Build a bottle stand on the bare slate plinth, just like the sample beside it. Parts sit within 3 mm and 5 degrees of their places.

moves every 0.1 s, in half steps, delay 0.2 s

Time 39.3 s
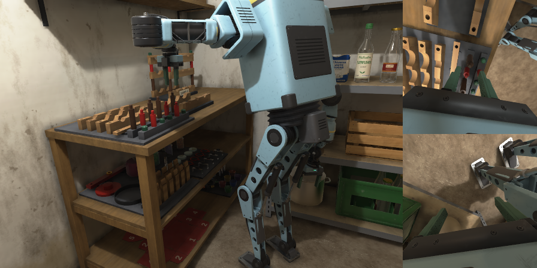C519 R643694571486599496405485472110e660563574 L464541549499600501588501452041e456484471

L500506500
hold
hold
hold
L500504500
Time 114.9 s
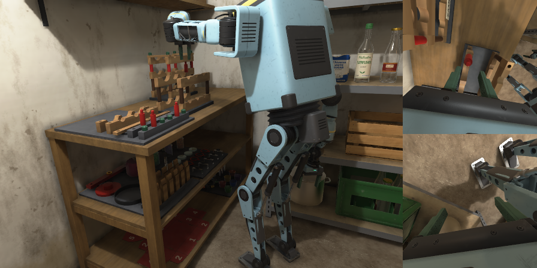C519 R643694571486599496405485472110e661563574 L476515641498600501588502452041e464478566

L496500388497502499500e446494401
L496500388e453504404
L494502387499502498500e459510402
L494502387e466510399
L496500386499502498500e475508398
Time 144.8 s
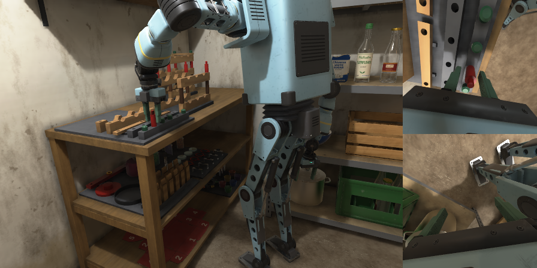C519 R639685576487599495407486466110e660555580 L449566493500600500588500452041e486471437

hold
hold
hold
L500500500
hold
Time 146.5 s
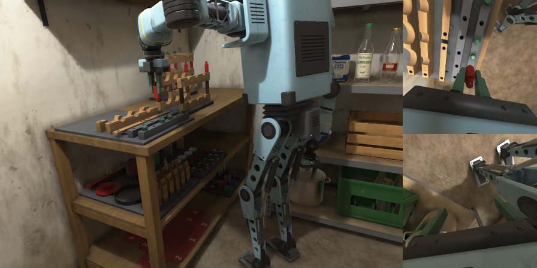C519 R639685576487599495407486466110e660555580 L455534512500600500588500452021e484472438

L526442584
L528454592
L530468598
L529484602
L529496602
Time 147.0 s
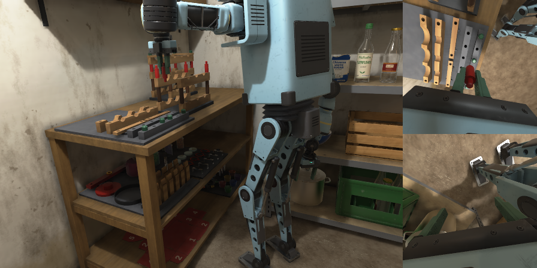C519 R639685576487599495407486466110e660555580 L462522533500600500588500452021e466474456

L529500602
L530500600
L528500594e464502603
L526500584e475498591
L518500566
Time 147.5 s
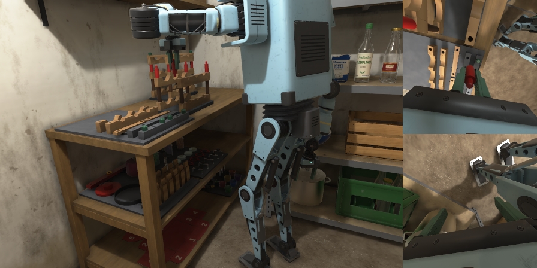C519 R639685576487599495407486466110e660555580 L470521560500600500588500452021e452476485

L512500547
L508506527
L503508511
L501508504
hold
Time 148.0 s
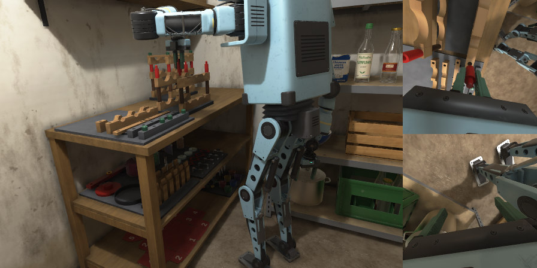C519 R639685576487599495407486466110e660555580 L473522571500600500588500452021e450477497

L500502500
hold
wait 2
L500506500501500502500
L500510500
L500512500
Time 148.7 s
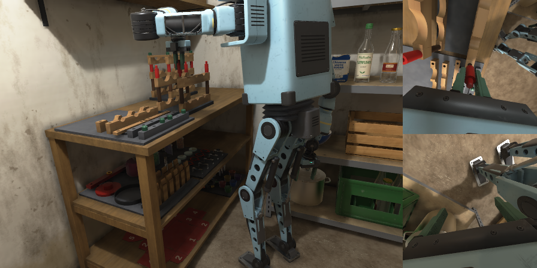C519 R639685576487599495407486466110e660555580 L473524571499600501588501452021e450477497

L500508500
L500506500
L500506500
L500508500
L500508500
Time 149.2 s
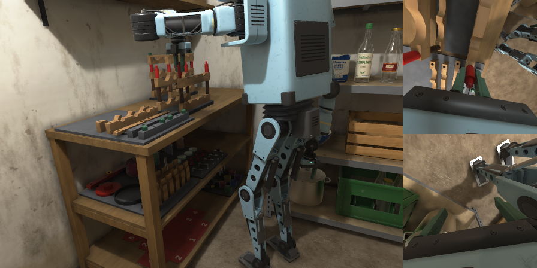C519 R639685576487599495407486466110e660555580 L473526571499600501588501452021e450478497

L500506500
L500508500
L500510500
L500512500
L500510500
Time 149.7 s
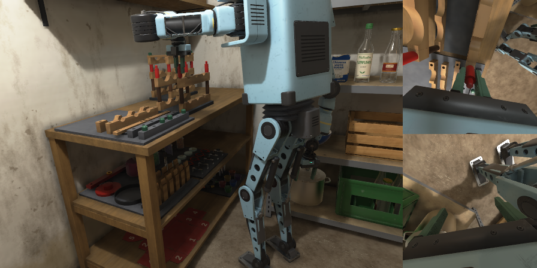C519 R639685576487599495407486466110e660555580 L473528571499600501588501452021e450479497

L500508500
hold
hold
L498504501500500500520
hold
L500504500
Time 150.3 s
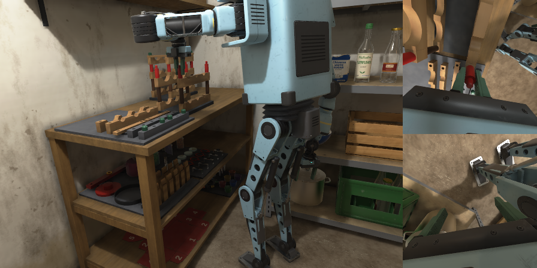C519 R640685576487599495407486466110e660555580 L473529571499600501588501452021e450479497

hold
L500496500
L500490500
L500474500
L500452500
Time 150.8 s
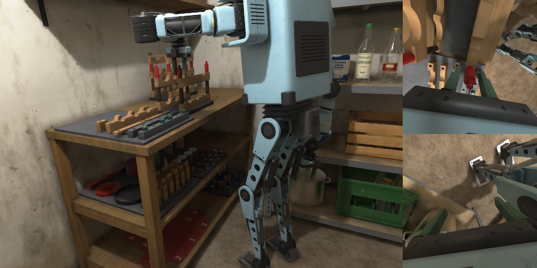C519 R639685576487599495407486466110e660555580 L473529571499600501588501452041e450479497

L500440500
L502444499
L495458497
L485478492
L468492483
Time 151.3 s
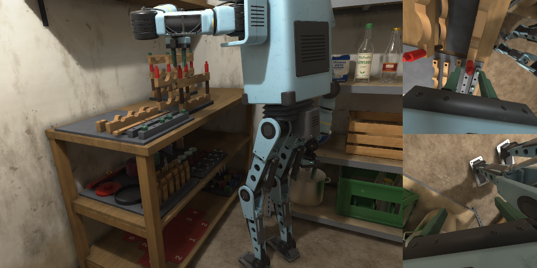C519 R639685576487599495407486466110e660555580 L473517571499600501588501452041e450475498

L445498471
L424504463
L414514457e512498442
L411526456500500500500
L414540457
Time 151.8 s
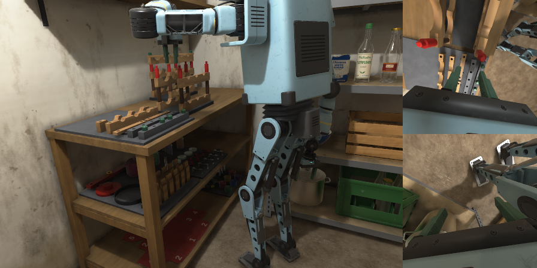C519 R639685576487599495407486466110e660555580 L459515564499600501588501452041e452475486

L419552460
L421558461
L424558463
L424560463
L424560463
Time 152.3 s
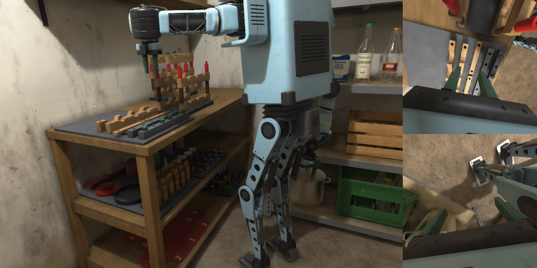C519 R639685576487599495407486466110e660555580 L435530552500600500588500452041e455478477

L424562463
L426562464
L431566467
L444570473498500501500
L459572481
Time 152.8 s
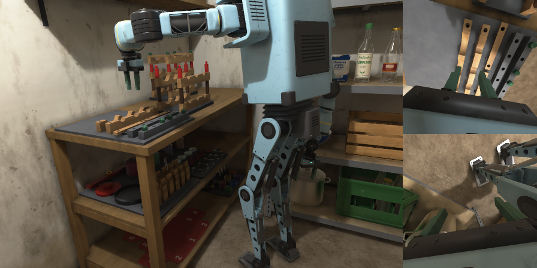C519 R639685576487599495407486466110e660555580 L417545543500600500588500452041e455481476

L474566489e494512516
L486554494
L496538499
L500522500
L500512500
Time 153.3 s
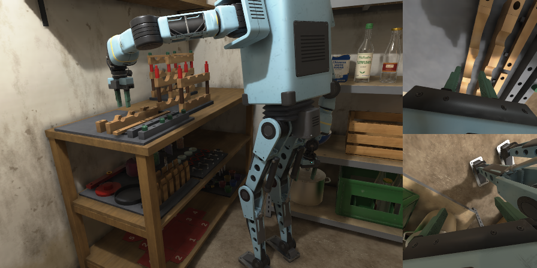C519 R640685576487599495407486466110e660555580 L408562539500600499588500452041e454485481

hold
L500502500
hold
hold
hold
L501502502
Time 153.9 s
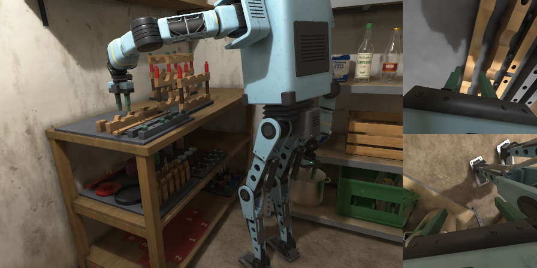C519 R639685576487599495407486466110e660555580 L408564539500600499588500452041e454486481

L501506502
L500518500502498499500
L499530498
L500540500
L501542502
L500538500
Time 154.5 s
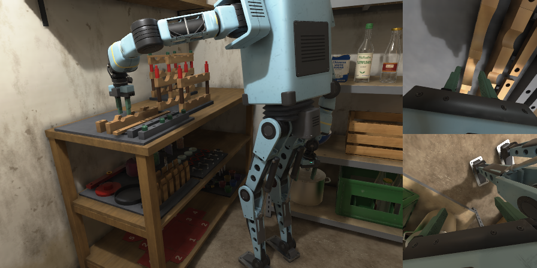C519 R639685576487599495407486466110e660555580 L408570539500600500588500452041e454488482

L500530500
L499520498
L500510500
L500504500
hold
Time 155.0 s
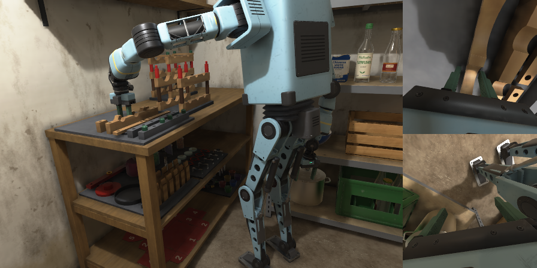C519 R639685576487599495407486466110e660555580 L408577539500600500588500452041e454490484

hold
L500500500500500500460
hold
L500502500
hold
hold
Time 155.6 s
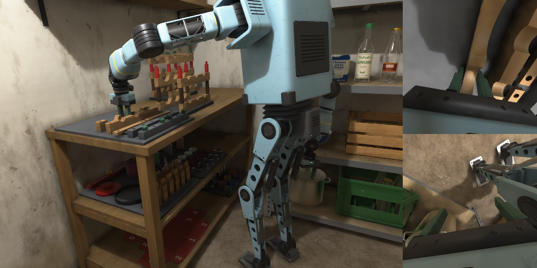C519 R639685576487599495407486466110e660555580 L408577539500600500588500452024e454490484

hold
L500496500
L500484500
L500456500
L502430499
L500412500
L500404500
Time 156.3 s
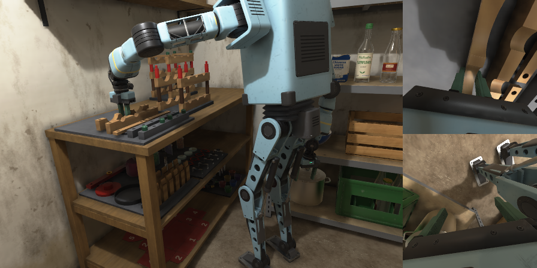C519 R639685576487599495407486466110e660555580 L408571539500600500588500453024e454487481

L501400502
L502400499e502468487
L502400499
L502400499
L506402506499502498500
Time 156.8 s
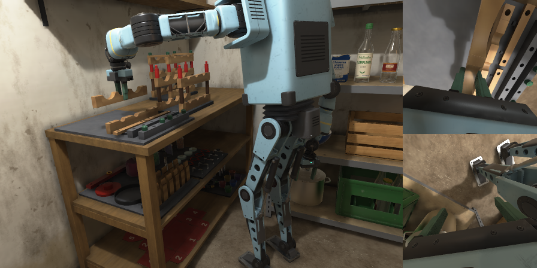C519 R639685576487599495407486466110e660555580 L408545539499600500588501453024e455480477

L509402516
L521408535
L536420556
L547440573
L553462584e487486552
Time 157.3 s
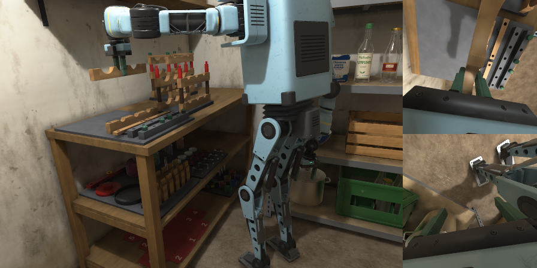C519 R639685576487599495407486466110e660555580 L412520544500600500588500452024e453475481

L555480590
L555492592
L558500593
L560500595
L560500593
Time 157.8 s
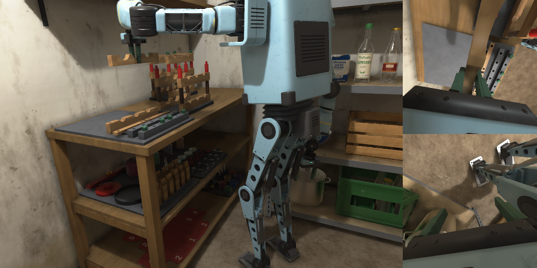C519 R639685576487599495407486466110e660555580 L426512568500600500588500452024e450474497

L558500593e500494577
L558498593e504492580
L558498593501500502500e509494585
L557498591e515496585
L557498591e522494585
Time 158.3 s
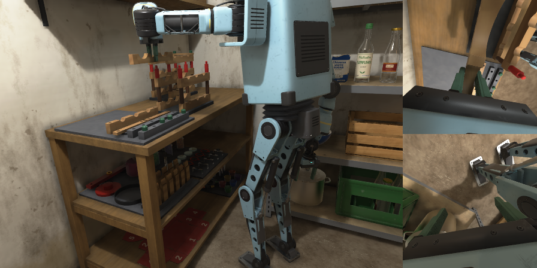C519 R640685576487599495407486466110e660555580 L444513595499600500588501452024e451473519

L553500584e522496581
L546502576e524496572
L536500558
L527496542
L516502524
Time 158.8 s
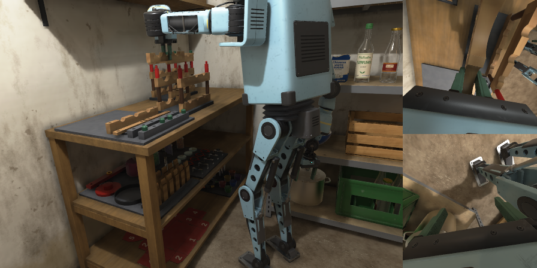C519 R639685576487599495407486466110e660555580 L457513616499600500588501452024e457472540

L508506512
L501506504
L500504500
hold
hold
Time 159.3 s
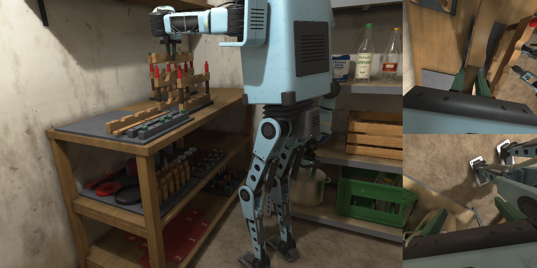C519 R639685576487599495407486466110e660555580 L459514620499600501588501452024e458472543

L500500500
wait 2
L500504500
L500510500
L499510498
L499506498
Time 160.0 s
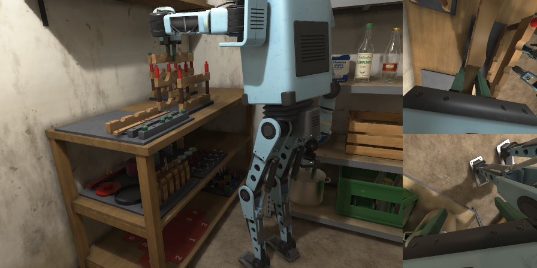C519 R639685576487599495407486466110e660555580 L459516620499600500588501452024e458473543

L500504500
L500506500
L500506500
L500504500
L500504500
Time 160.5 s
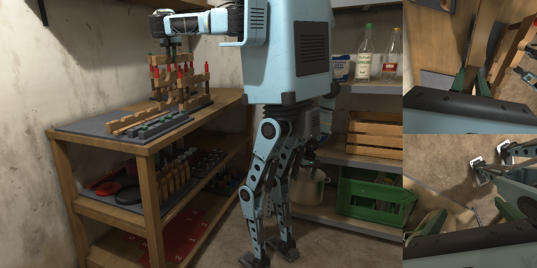C519 R639685576487599495407486466110e660555580 L459517620499600500588501452024e458474542

L500504500
L500506500
L500508500
L500510500
L500510500
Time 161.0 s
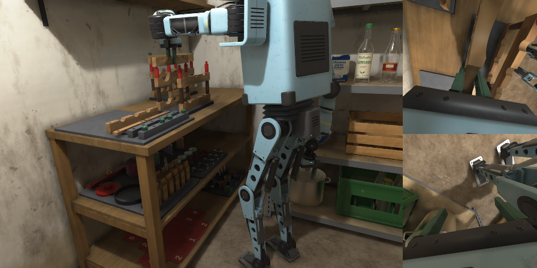C519 R639685576487599495407486466110e660555580 L459519620499600501588501452024e458475542

L500508500
L500506500
hold
hold
L500504500500500500517
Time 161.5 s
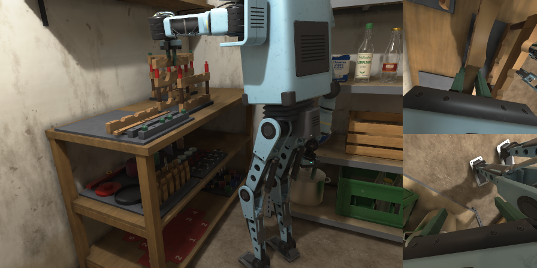C519 R640685576487599495407486466110e660555580 L459521620499600501588501452024e458476542

hold
hold
hold
L500494500
L500488500
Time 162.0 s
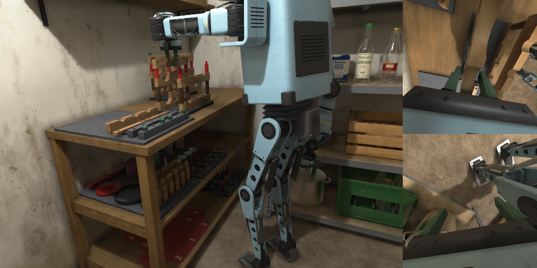C519 R639685576487599495407486466110e660555580 L459521620499600501588501452041e458476542

L500470500
L500450500
L500442500
L500452500
L498470494
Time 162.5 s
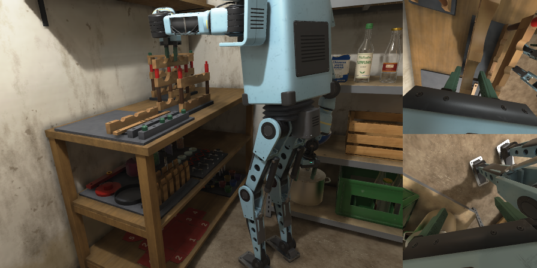C519 R639685576487599495407486466110e660555580 L459512620499600501588502452041e458472543

L495486485
L485496465e485494465
L473500439
L464500417
L458502404
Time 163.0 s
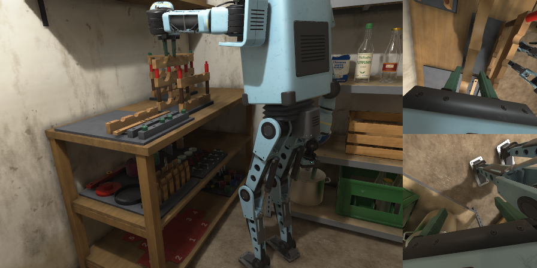C519 R639685577486599495407486466110e660555580 L455507610499600501588502452041e455470536

L457500398
L457500398
L457500400
L457500400e496500405
L457510400e502500403
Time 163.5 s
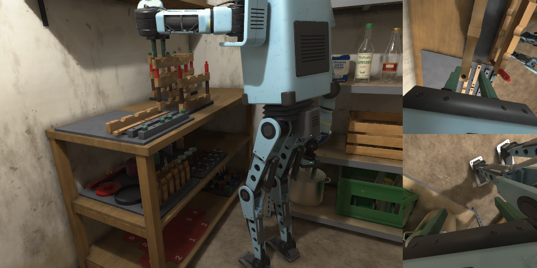C519 R639685576487599495407486466110e660555580 L444508586499600501588501452041e450472510

L458522402
L459538406
L461550412
L464560417
L465562419
